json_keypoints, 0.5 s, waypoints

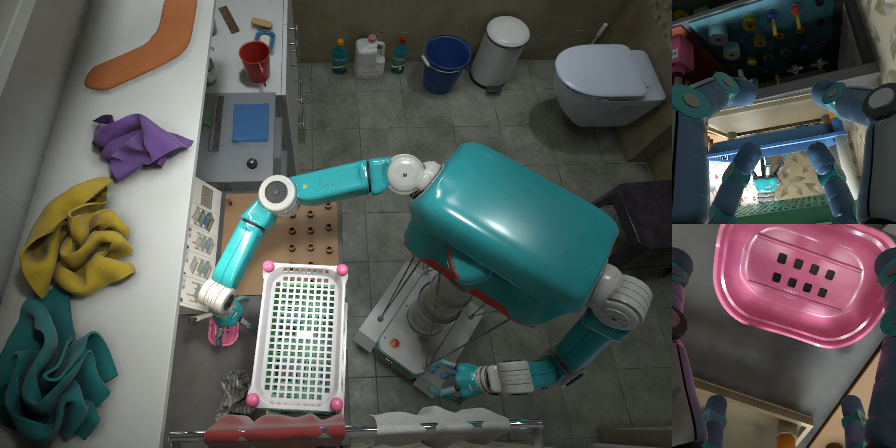R 548 -478 66, 7 3 -100, -98 -19 -7, 126, tips 0 -73 123, 73 0 123, 0 73 123, -73 0 123. L 354 79 119, 37 -53 -76, 46 82 -34, 50, tips 0 32 123, 32 0 123, 0 -32 123, -32 0 123. Base. Camera 601 -95 1316, -35 -24 -91, -59 81 1
{"right": {"points": [540.3, -482.0, 185.2, 619.8, -464.0, 70.8, 476.8, -491.7, 60.3], "thumb": [0.0, -72.8, 122.9], "index": [72.6, 0.0, 123.1], "middle": [0.0, 72.9, 122.9], "ring": [-72.6, 0.0, 122.9]}, "left": {"points": [309.6, 142.5, 210.9, 370.4, 107.9, 107.3, 338.1, 50.5, 131.3], "thumb": [0.0, 31.9, 123.3], "index": [31.9, 0.0, 123.4], "middle": [0.0, -31.6, 123.0], "ring": [-32.0, 0.0, 123.2]}, "base": [0.0, 0.0, 0.000]}

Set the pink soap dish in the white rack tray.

{"right": {"points": [560.5, -502.9, 181.5, 625.3, -458.9, 64.9, 512.9, -552.0, 58.7], "thumb": [0.0, -72.7, 123.0], "index": [73.2, 0.0, 122.8], "middle": [0.0, 72.6, 122.8], "ring": [-72.6, 0.0, 123.0]}, "left": {"points": [309.5, 142.6, 210.8, 370.5, 108.1, 107.2, 338.1, 50.4, 131.2], "thumb": [0.0, 31.7, 123.2], "index": [32.1, 0.0, 123.5], "middle": [0.0, -32.4, 122.9], "ring": [-31.5, 0.0, 123.2]}, "base": [0.1, -0.2, 0.000]}
